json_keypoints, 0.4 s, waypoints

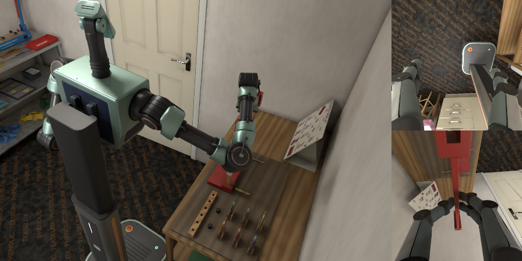R 506 -410 483, 41 5 -91, -9 100 2, 1, tips 0 -10 145, 12 8 146, -12 9 147. L 243 255 185, 0 4 -100, -5 -100 -4, 126, tips 0 75 145, 12 -74 147, -12 -74 147. Base. Camera -573 -780 1329, 65 38 -66, 55 -84 5
{"right": {"points": [456.6, -416.7, 592.6, 506.7, -420.9, 483.1, 504.7, -399.6, 483.5], "thumb": [0.0, -10.1, 144.8], "index": [11.5, 8.3, 146.4], "middle": [-11.5, 8.5, 146.5]}, "left": {"points": [243.4, 249.9, 305.0, 239.7, 182.3, 181.9, 246.8, 328.1, 188.3], "thumb": [0.0, 75.1, 145.4], "index": [11.5, -74.1, 146.5], "middle": [-11.5, -74.1, 146.5]}, "base": [0.0, 0.0, 0.000]}

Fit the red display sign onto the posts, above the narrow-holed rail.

{"right": {"points": [451.8, -421.7, 532.5, 504.9, -419.8, 424.5, 502.7, -399.9, 425.6], "thumb": [0.0, 16.5, 128.0], "index": [11.5, -14.6, 134.4], "middle": [-11.5, -14.5, 134.5]}, "left": {"points": [242.6, 249.4, 305.3, 239.1, 181.9, 182.1, 246.1, 327.7, 188.6]}, "base": [0.3, 0.3, 0.000]}
